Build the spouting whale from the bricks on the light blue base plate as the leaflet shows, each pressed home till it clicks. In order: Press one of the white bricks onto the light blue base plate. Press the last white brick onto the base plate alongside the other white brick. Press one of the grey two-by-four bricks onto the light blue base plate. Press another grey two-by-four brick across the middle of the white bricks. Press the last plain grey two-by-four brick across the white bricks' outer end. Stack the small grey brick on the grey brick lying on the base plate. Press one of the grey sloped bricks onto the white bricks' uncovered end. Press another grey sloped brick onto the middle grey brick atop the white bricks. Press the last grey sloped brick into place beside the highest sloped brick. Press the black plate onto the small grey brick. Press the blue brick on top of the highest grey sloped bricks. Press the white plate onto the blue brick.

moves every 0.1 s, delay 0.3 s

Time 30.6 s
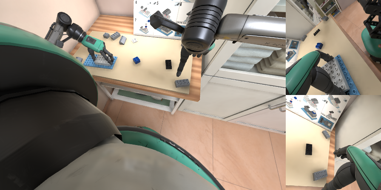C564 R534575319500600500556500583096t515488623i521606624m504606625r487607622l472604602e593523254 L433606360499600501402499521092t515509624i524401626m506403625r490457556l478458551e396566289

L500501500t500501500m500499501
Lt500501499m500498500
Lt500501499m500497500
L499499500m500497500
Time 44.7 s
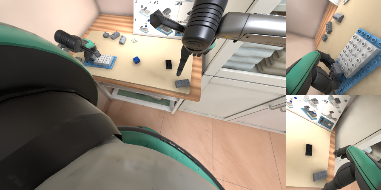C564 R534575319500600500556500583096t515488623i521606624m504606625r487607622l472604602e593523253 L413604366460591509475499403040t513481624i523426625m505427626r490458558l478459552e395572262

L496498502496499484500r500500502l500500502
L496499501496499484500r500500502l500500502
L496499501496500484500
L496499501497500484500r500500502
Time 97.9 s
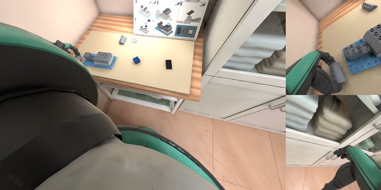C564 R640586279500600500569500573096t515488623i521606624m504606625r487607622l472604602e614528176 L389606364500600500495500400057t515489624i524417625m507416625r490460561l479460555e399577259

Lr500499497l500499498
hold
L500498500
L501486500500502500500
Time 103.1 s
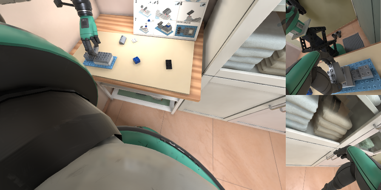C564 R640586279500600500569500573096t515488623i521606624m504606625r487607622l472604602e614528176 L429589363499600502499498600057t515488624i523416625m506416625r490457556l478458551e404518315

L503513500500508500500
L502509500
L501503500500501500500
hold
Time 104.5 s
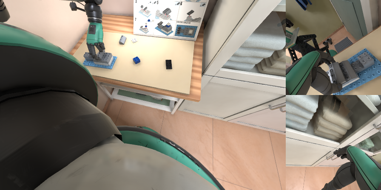C564 R640586279500600500569500573096t515488623i521606624m504606625r487607622l472604602e614528176 L434595363499600502523498597057t515488624i523416625m506416625r490457556l478458551e409515318

hold
hold
L500504500
L500506500
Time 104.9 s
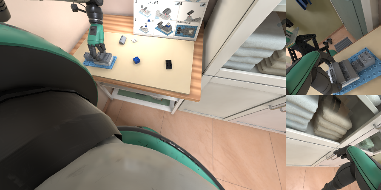C564 R640586279500600500569500573096t515488623i521606624m504606625r487607622l472604602e614528176 L434596363499600502523498597057t514488624i523416625m506416625r490457556l478458551e410515319

L499509500
L499512500
L499513500
L499514500500500500500
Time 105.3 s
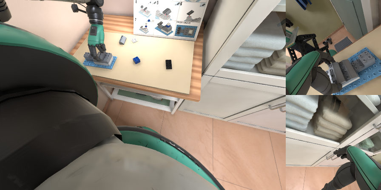C564 R640586279500600500569500573096t515488623i521606624m504606625r487607622l472604602e614528176 L434597363499600502523498597057t514488624i523417625m506416625r490457556l478458551e410515319

hold
L499514501
hold
hold
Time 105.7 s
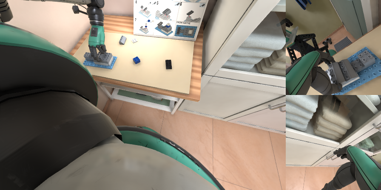C564 R640586279500600500569500573096t515488623i521606624m504606625r487607622l472604602e614528177 L434598363499600502523498597057t515489624i524417625m506417625r490457556l478458551e410515321

L499516500501500500500
L499518500
L499518500501499500500
R499500503 L499502503499500500500
hold
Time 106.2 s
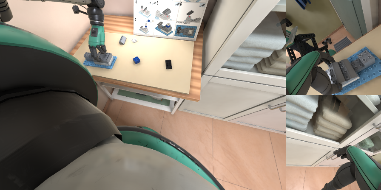C564 R640586279500600500569500573096t515488623i521606624m504606625r487607622l472604602e614528177 L434598363498600503523497597057t515489624i524417625m506417624r490457556l478458551e410515321

hold
hold
hold
L500503501t502472496i499514499m500513498
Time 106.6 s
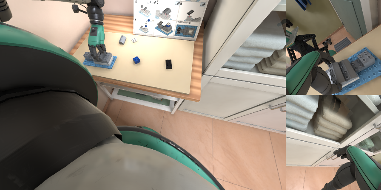C564 R640586279500600500569500573096t515488623i521606624m504606625r487607622l472604602e614528176 L434597363498600502523499597057t514489624i523417625m505417625r490457556l478458551e410515319

Lt500495500i500502500m500502500
L500502500t500501500i500499500m500499500
Lt500501500i500499500m500499500
L500501501t500501500i500498500m500498500
L500498501t500502500i500498500m500498500
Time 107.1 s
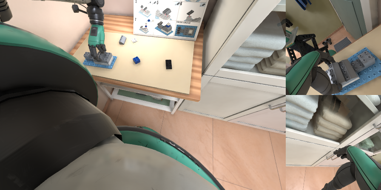C564 R640586279500600500569500573096t515488623i521606624m504606625r487607622l472604602e614528176 L434597363498600502523499597059t514490624i523417625m506416625r490457556l478458551e410515320

L500487500t500508499i500493500m500493500r500501502l500501501
R500500500 L500476499501498500500t501511500i500488500m500488500r500503503l500501503
L500475499500492500500t501511500i500489500m500487500r500502506l501503504
L499481499500485500500t501506500i500494500m501493500r500501504l501501505
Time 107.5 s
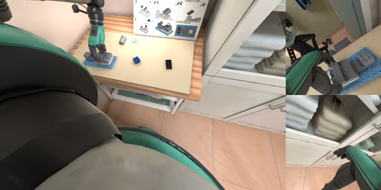C564 R640586279500600500569500573096t515488623i521606624m504606625r487607622l472604602e614528176 L434597363498600502523498597064t514492624i524414625m506414625r490457556l478458551e410515319

L500490500499481500500t500501500i500499500m501499500r500500503
L500497501499481500500i500501500m500502500r500500502l501501503
L501500501500481500500m500502500r500500502l500500502
L501500501500481499500r500500502l500500502
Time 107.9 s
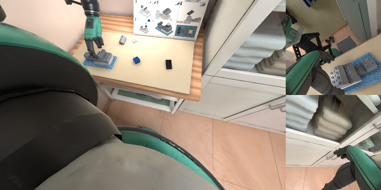C564 R640586279500600500569500573096t515488623i521606624m504606625r487607622l472604602e614528176 L434588363498600503512498599088t515504624i524402625m506400625r490460561l479461555e407515317

L501500501500481499500r500500502
L501500502500481500500r500500502
L502500503500481500500
L502500504500481500500
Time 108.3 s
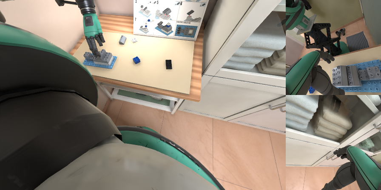C564 R640586279500600500569500573096t515488623i521606624m504606625r487607622l472604602e614528176 L434587363498600501484498599086t515504624i524403625m506402625r490460564l478461558e404517315

L502500504500481499500
L502500504500481499500
L502500505500482500500
L503500506500482500500
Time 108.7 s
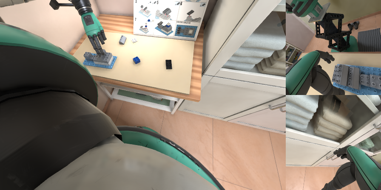C564 R640586279500600500569500573096t515488623i521606624m504606625r487607622l472604602e614528176 L435587364498600501457498590086t515504624i524403625m506402625r490460566l478461559e402520313

L504500506500481500500
L504499506500481500500
L503499506501481500500
L503500507501481499500
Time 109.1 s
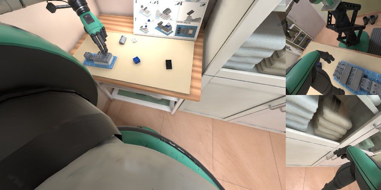C564 R640586279500600500569500573096t515488623i521606624m504606625r487607622l472604602e614528176 L436587366498600500435499576086t515504624i524403625m506402625r490460566l478461559e399523311

L504500507500481499500
L504500508500482500500
L504500508500482500500
L504500508500481500500
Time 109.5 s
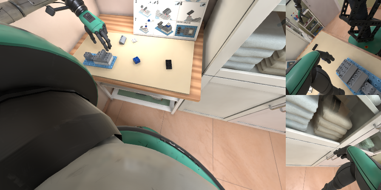C564 R640586279500600500569500573096t515488623i521606624m504606625r487607622l472604602e614528176 L438587369499600500416499554086t515504624i524403625m506402625r490460566l478461559e396530307

L504499509501481500500
L505499510501481500500
L505500510500481500500
L505500510500481500500
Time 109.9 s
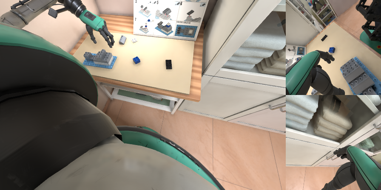C564 R640586279500600500569500573096t515488623i521606624m504606625r487607622l472604602e614528176 L439587372499600499404500529086t515504624i524403625m506402625r490460566l478461559e394537304

L505500510501481500500
L505500510501481499500e497505494
L506500511500482499500e498502496
L506499512500482500500e499502497
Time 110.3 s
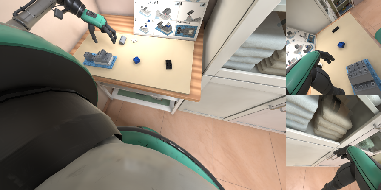C564 R640586279500600500569500573096t515488623i521606624m504606625r487607622l472604602e614528176 L441587377499600499400499502086t515504624i524403625m506402625r490460566l478461559e394541302

L506500512500481500500e499503497
L506500512501481500500e499502498
L506500513501481500500e499499499
L506499514501481500500
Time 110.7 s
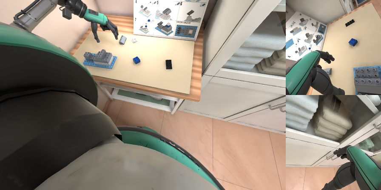C564 R640586279500600500569500573096t515488623i521606624m504606625r487607622l472604602e614528176 L444587381500600499403500475086t515504624i524403625m506402625r490460566l478461559e393543300

L506499513500481500500
L506500513500481500500
L507500514501481500500
L507500515501481500500
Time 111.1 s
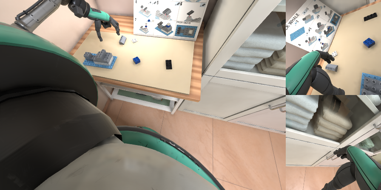C564 R640586279500600500569500573096t515488623i521606624m504606625r487607622l472604602e614528176 L446587387500600500414500449086t515504624i524403625m506402625r490460566l478461559e393542300

L507500515500481500500
L507499515500481500500
L508501516500481500500
L508503516501481500500
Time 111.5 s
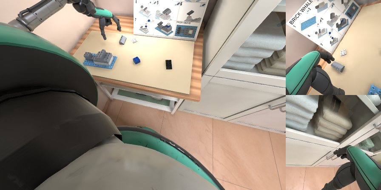C564 R640586279500600500569500573096t515488623i521606624m504606625r487607622l472604602e614528176 L449587393500600500431501427086t515504624i524403625m506402625r490460566l478461559e393539302

L507507517500481500500
L507512517500481500500
L506520516501482500500e520474521
L505528513501485500500
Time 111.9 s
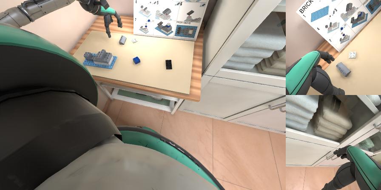C564 R640586279500600500569500573096t515488623i521606624m504606625r487607622l472604602e614528176 L452588400500600501454501411086t515504624i524403625m506402625r490460566l478461559e396531307

L503529508500491500500
L502523504500496500500
L500513501
L500504500
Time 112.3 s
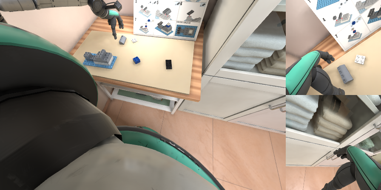C564 R640586279500600500569500573096t515488623i521606624m504606625r487607622l472604602e614528176 L455596406500600501477501403086t515504624i524403625m506402625r490460566l478461559e404519315

hold
hold
L501504500
L503509501
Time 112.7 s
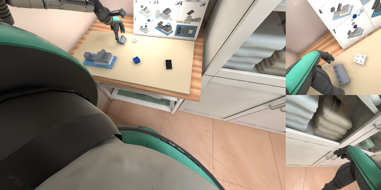C564 R640586279500600500569500573096t515488623i521606624m504606625r487607622l472604602e614528176 L456602407500600501480501402086t515504624i524403625m506402625r490460566l478461559e408518318

L503513501
L502513500
L500508499
hold
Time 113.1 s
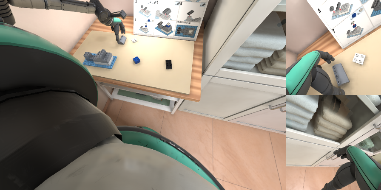C564 R640586279500600500569500573096t515488623i521606624m504606625r487607622l472604602e614528176 L456604407500600501480501402086t515504624i524403625m506402625r490460566l478461559e410518319

hold
L500500500
hold
Lt500493500i500506500m500505500
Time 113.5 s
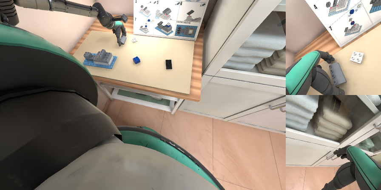C564 R640586279500600500569500573096t515488623i521606624m504606625r487607622l472604602e614528176 L457608407500600501480501402086t515504624i524403625m506402625r490460566l478461559e411518321

hold
Lt500493500i500506500m500505500
Lt500493500i500506500m500505500
Lt500493500i500506500m500505500
Lt500494500i500506500m500505500
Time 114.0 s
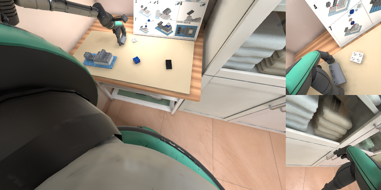C564 R640586279500600500569500573096t515488623i521606624m504606625r487607622l472604602e614528176 L457608407500600501480501402077t515499624i524407625m506406625r490460566l478461559e411518321

Lt500495500i500506500m500505500
Lt500499500i500501500m500505500
Lm500505500
Lt500493500i500504500m500503500
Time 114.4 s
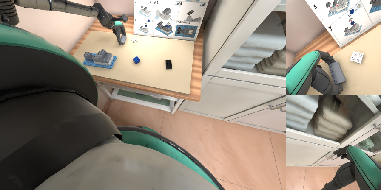C564 R640586279500600500569500573096t515488623i521606624m504606625r487607622l472604602e614528176 L457608407500600501480501402063t515491624i524414625m506412625r490460566l478461559e411518321

Lt501475497i499512499m500510498r500499498l500500498
Lt503460491i499520498m500517496r500500497l501500497
L500497500t504456488i498522497m499520495r500500497
L500494500t504456487i498524496m499522494r500500497l501499497
